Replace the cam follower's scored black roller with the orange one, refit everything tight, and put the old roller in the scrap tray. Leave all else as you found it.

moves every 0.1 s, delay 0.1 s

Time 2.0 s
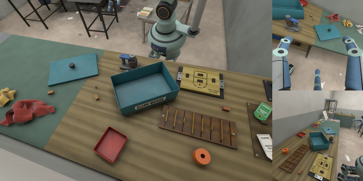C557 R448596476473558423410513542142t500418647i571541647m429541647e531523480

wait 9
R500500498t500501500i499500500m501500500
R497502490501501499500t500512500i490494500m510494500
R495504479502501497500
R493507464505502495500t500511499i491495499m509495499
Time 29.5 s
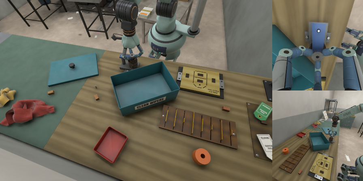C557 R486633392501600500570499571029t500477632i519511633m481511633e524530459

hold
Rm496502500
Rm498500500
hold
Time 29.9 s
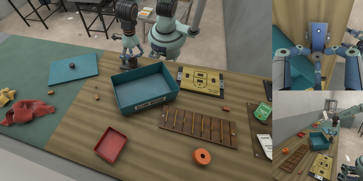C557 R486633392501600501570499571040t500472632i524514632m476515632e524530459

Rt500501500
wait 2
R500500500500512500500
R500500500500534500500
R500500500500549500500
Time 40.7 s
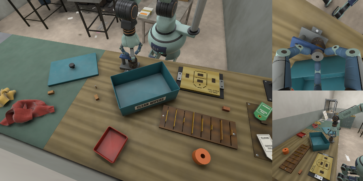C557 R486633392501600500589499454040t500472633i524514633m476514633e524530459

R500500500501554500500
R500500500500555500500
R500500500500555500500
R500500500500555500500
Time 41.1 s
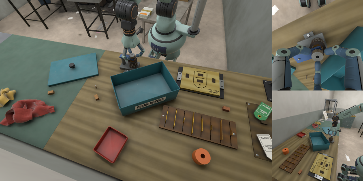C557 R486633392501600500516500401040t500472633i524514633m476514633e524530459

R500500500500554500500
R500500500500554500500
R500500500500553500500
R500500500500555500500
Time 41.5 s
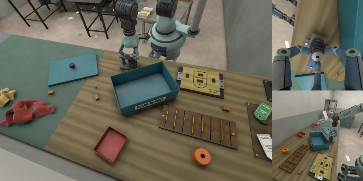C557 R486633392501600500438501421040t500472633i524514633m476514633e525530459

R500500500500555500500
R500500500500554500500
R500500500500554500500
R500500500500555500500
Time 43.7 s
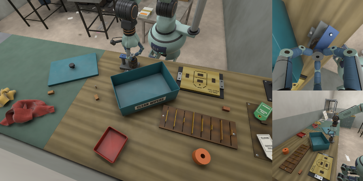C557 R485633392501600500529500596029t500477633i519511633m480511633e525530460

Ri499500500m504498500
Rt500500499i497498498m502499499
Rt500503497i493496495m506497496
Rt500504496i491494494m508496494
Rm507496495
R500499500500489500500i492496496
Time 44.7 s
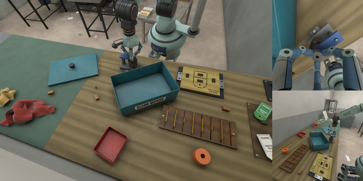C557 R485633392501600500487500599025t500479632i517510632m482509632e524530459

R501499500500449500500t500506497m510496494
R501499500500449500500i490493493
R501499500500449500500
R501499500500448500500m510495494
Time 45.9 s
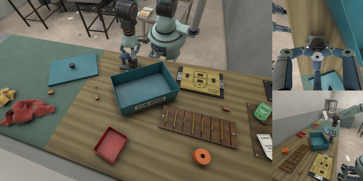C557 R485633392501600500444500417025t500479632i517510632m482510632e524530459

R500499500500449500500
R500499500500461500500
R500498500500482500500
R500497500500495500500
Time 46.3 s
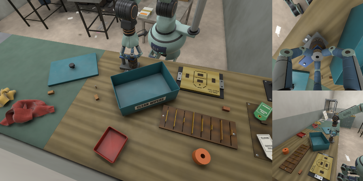C557 R486633392501600500501500400025t500479632i517510632m482510632e524530459

Rt500504497i491494494m508496495
Rt500503498i493495495m506497496
Ri493495496
Ri493496496
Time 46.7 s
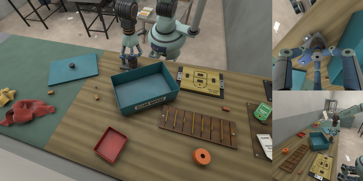C557 R486632392501600500505500400025t500478632i518509632m482509632e525530460

R500498501
R500495501
R500491500
R500487500
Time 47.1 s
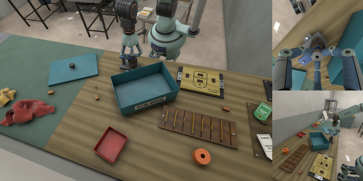C557 R486631392501600500505500400025t500478632i518509632m482509631e525529460

R494486500500503500500
R482487501500509500500i492495495
R472493501500514500500t500505498i491495495m508496496
R468502501500517500500t500506497i490494494m509496495
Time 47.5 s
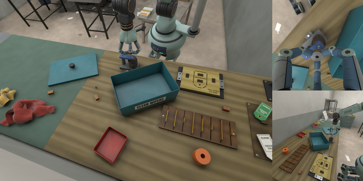C557 R480625392501600500496500400025t500478632i518509632m482509631e523530460

R468508501501518500500m509495495
R471510501501518500500
R474511501500518501500
R475513501500518501500
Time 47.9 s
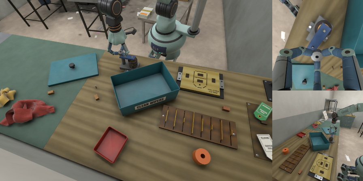C557 R467629392502600501469501405025t500478632i517509632m482509631e517534455

R476514501500518501500
R478516501500518500500
R479519501500519500500
R481522500500518501500
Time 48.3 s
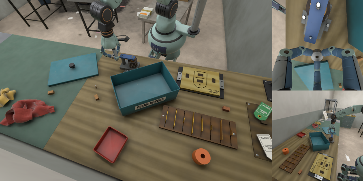C557 R458634393502600500447501415025t500478632i517509632m482509631e512537452

R484526500500518501500
R487531501500518500500
R491531501500515500500
R495527500500510501500
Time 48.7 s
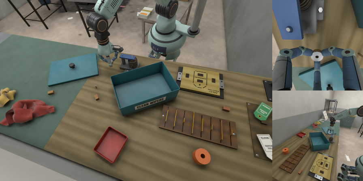C557 R450648393502600501423502436025t500478632i517509632m482509631e504545446

R499520500500505501500
R500513500
R500508500
hold
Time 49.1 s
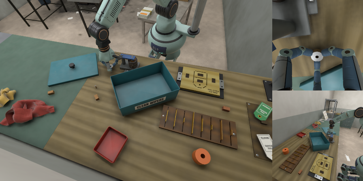C557 R449656393501600501419501441025t500478632i517509632m482509631e502547445

hold
hold
Rt500503499i495497497m505498498
Rt500501500i499500500m501500500
Rt500498500i502501500m498501500
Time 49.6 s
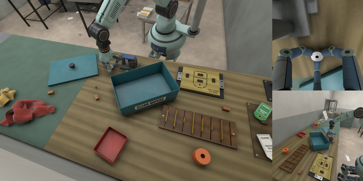C557 R449656393501600501419501441026t500478632i518509632m482509632e502547445

Rt500496500i503502500m497502500
Rt500490501i510506500m491505500
Rt500489502i511507501m490507502
Rt500493502i508505502
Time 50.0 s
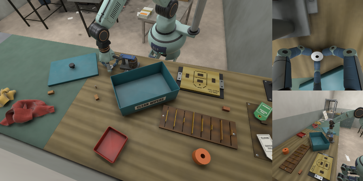C557 R449656393501600501419501441034t500473633i521512633m478511632e502547445

Rm496503502
Rm499501501
hold
R500496500
R500487500
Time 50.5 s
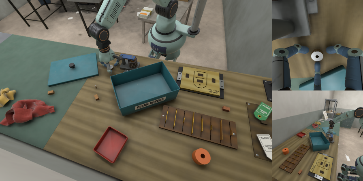C557 R449656393501600501419501441051t500466635i529517634m471517634e502547445

R501475500500504500500
R503463500500510500500
R507458500500514500500
R512460501500516500500
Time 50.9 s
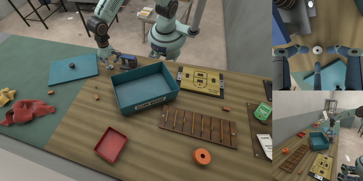C557 R450643393501600500414501449051t500466635i529517634m471517634e507542449

R517465500500518500500
R520470500500518499500
R523475500500518499500
R526478500500518500500
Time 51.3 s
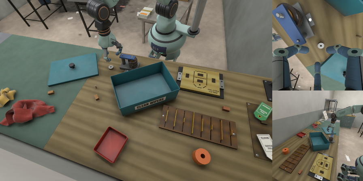C557 R456630393501600500404501471051t500466635i529517634m471517634e512537453

R528482499501518500500
R530486499501518499500
R532492499500518499500
R535499500500518500500
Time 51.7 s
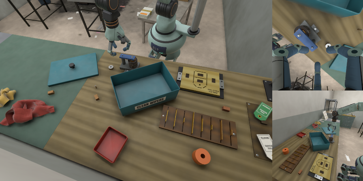C557 R469622393501600500400501498051t500466635i529517634m471517634e520532458

R532512500500517500500
R523528499500516499500
R512534499500512499500
R505530499500506500500
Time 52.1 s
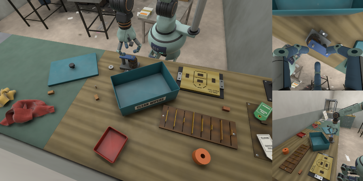C557 R482627393501600500403501524051t500466635i529517634m471517634e525529461

R501521500
R500514500
R499507500
hold
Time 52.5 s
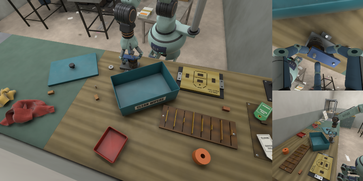C557 R483637393501600501404501530051t500466635i529517634m471517634e523531458

hold
hold
Rt500506498i496498498m504498498
hold
Rt500502499i496498498m504498498
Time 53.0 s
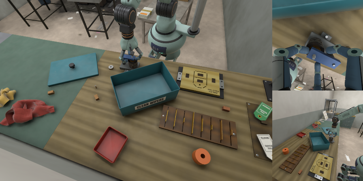C557 R483638393501600500404501529046t500469634i527515633m473515633e523531457

R500500501t500498500i495497499m505497499
hold
Ri496498500m504498500
Ri496498500m504498500
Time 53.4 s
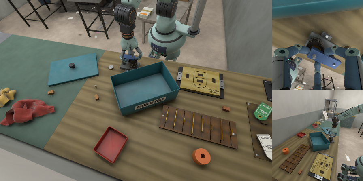C557 R483638393501600500404501529041t500467634i523513632m477513632e523531458

Ri501500500m504498500
Rt500502499i498499499m501499499
Rt500505498i494497497m505498497
Rt500509496i489495494m509495494
Rt500510496i488494493m511494493
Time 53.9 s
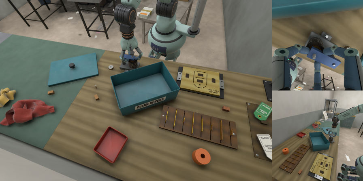C557 R483638393501600500404501529037t500469633i521512632m479511632e523531457

R500498500
R499495500m510495494
R499490500
R499484500
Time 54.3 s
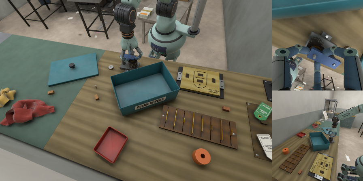C557 R483636393501600500404501529035t500470633i521511632m480510632e523531458

R500481501
R500481500
R494483504
R484485511t500504498i493497496m507497496
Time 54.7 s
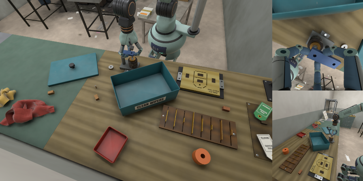C557 R483629393501600500404501529034t500471632i521511632m480511632e524529460

R474494517i492496496m508497496
R466506522t500505498i490495495m510496495
R462516525t500507497i489495494m511495494
R463520525
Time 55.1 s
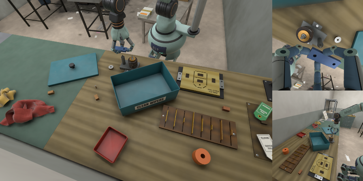C557 R468630402501600500404501529035t500471632i521511632m480511632e521530461

R465524523
R467529521
R473534517
R481537512
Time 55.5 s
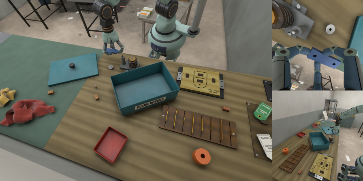C557 R454643411502600500404501529034t500471632i521512632m480511632e512534458

R489534507
R496527503
R500518501
R500511500
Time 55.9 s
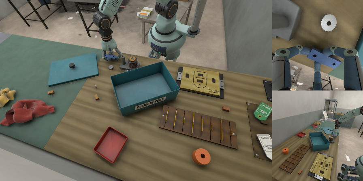C557 R451654413501600500404501529034t500471632i521512632m480511632e506538455

R500506500
hold
hold
R500499500
hold
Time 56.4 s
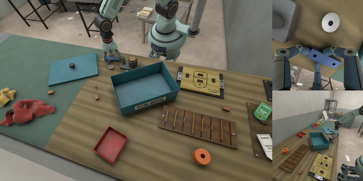C557 R451657413501600500404501529034t500471632i521512632m480511632e505539454

hold
R500500500t500504498i491496495m509497495
Rt500501500i497499499m503499499
Rt500499501i501500500m499500500
Rt500497504i503502500m497501500
Rt500497505i503502500m497502500
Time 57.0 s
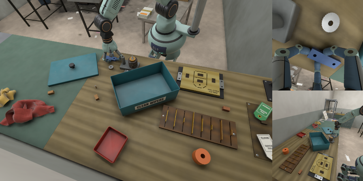C557 R451657413501600500404501529038t500470633i523512632m478511632e505539454

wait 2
Rt500495503
Rt500494502
Rt500495501
Rt500497498
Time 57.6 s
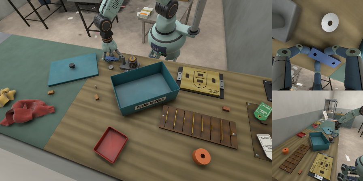C557 R450656413501600500404501529042t500469636i525514632m476513632e505539454

Rt500495499
Rt500495500
Rt500496500
hold
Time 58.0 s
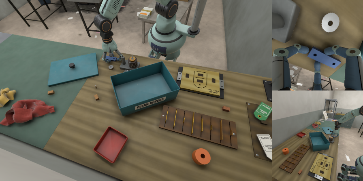C557 R451657413501600500404501529044t500465634i525514632m476513632e505539454

hold
hold
Rt500499500
hold
hold
hold
hold
Rt500501500
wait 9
Rt500501500
hold
Rt500501501
Rt500502504
hold
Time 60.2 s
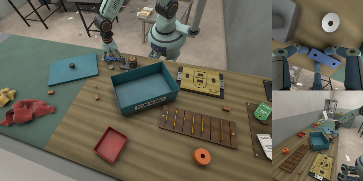C557 R451657413501600500404501529044t500465634i525514632m476513632e505539454

hold
Rt500502500
Rt500502499
Rt500502498
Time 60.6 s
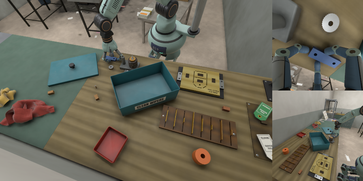C557 R451656413501600500404501529043t500467636i525514632m476513632e505539454

Rt500499499
Rt500498500
Rt500497500
hold
Rt500497500
hold
Rt500498500
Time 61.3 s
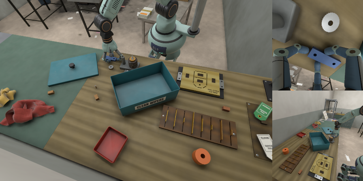C557 R451657413501600500404501529044t500465634i525514632m476513632e505539454

Rt500498500
hold
R500499500
R500494500
R500489500t500505499i504502502m495503502
R500487500t500504500i504503502
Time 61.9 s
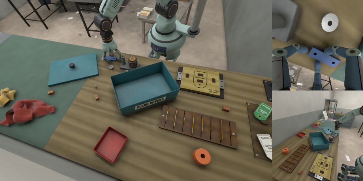C557 R451654413501600500404501529046t500464633i525514633m475514633e506538455

R500488500
R500492500t500500501m498502501
hold
hold
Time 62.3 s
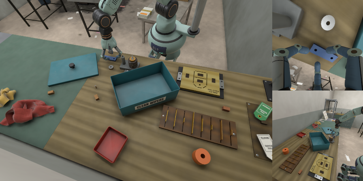C557 R451651413501600500404501529050t500467634i528517634m471517634e508537456

Ri501500500
hold
hold
hold
R500501500
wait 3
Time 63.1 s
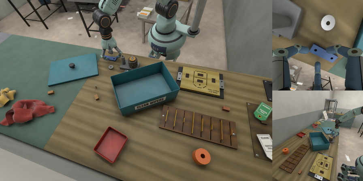C557 R451651413501600500404501529051t500467634i529517634m471517634e508537456

R501492499t500505498i496498498m504498498
R504484498500498500500
R512475493500496500500t500504499i496498499
R521469487500494500500
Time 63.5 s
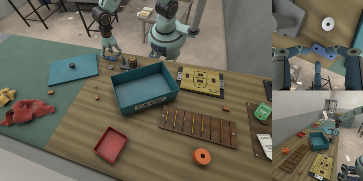C557 R452647413501600500404501528043t500471632i526515633m474515633e509536457

R528468483500492499500m501499500
R532472480500490499500t500496501
R535475478500489500500t500498500i496498498m504498498
R537479477500489500500t500501500i499500500m501500500
